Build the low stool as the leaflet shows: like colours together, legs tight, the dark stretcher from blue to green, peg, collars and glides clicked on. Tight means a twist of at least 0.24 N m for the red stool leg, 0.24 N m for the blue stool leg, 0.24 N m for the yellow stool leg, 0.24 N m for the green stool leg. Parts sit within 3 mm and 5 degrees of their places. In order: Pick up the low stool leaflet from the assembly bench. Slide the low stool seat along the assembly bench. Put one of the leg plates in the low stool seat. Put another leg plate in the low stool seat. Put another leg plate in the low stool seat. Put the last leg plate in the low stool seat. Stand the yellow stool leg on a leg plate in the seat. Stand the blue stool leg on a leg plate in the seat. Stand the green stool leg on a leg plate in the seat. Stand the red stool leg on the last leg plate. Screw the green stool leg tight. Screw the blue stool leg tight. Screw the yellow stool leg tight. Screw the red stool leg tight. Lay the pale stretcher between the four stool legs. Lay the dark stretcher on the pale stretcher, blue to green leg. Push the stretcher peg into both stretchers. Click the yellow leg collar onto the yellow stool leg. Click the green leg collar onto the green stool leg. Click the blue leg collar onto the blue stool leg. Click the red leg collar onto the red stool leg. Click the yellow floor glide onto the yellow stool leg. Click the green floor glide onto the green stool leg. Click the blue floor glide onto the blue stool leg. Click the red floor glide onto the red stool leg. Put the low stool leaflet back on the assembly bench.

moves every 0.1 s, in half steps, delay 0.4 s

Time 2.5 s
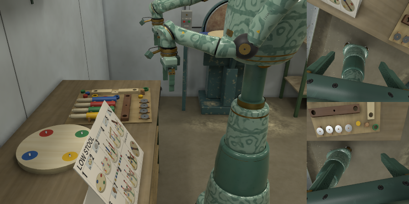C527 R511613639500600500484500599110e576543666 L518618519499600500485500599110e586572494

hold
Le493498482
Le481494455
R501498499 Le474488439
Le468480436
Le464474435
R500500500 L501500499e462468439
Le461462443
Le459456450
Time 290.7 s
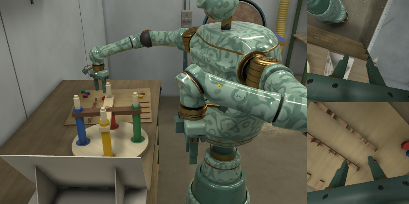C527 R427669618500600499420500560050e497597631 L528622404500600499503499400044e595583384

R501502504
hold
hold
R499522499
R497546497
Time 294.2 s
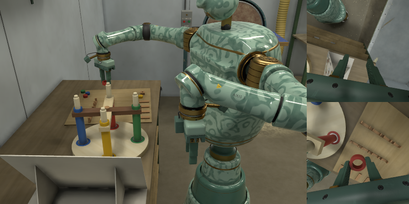C527 R443639578499600500430499571037e496587631 L528622404500600499503499400044e595583384

R513478448
R506498475
R503504492
hold
hold
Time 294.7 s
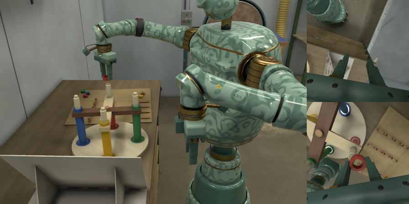C527 R449624553500600500430499571037e486579616 L528623404500600499503499400044e595583384

R503506500
R504512499
R504516499
R503518500
R501518501
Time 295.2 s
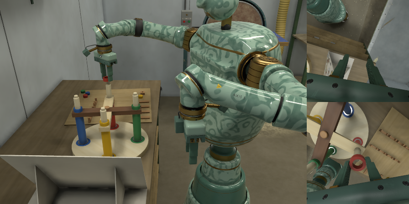C527 R450624551500600500430500571037e484578614 L528622404500600499503499400044e595583384

R500516500
R500514500
R501514501
hold
hold
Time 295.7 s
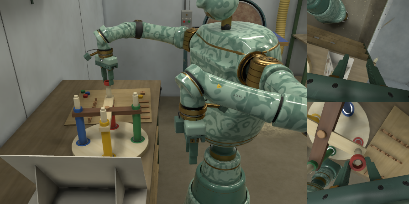C527 R451629550500600500430500571037e484580615 L528623404500600499503499400044e595583384

hold
hold
R500518500
R500536500
R500546500
R501548501
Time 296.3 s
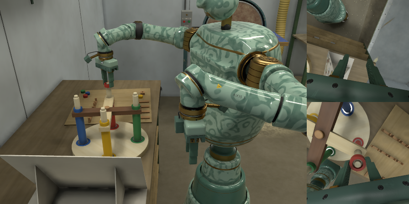C527 R451631550500600500430500571037e484582615 L528622404500600499503499400044e595583384

R501542501
R500530500
R500520500
R500516500
R501518501
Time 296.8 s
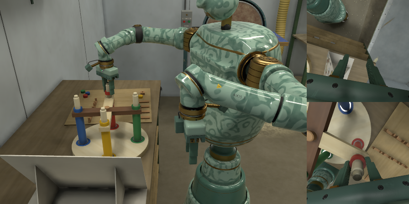C527 R451642550500600500430500571037e484586615 L528623404500600499503499400044e595583384

R501524501
R501522501501500499500
R501518501
hold
hold
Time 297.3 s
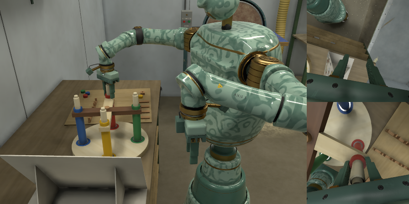C527 R451646550499600499430500571037e484589615 L528622404500600499503499400044e595583384

R501504501
R501494501501500499510
R501490501501500499509
hold
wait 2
R500492500
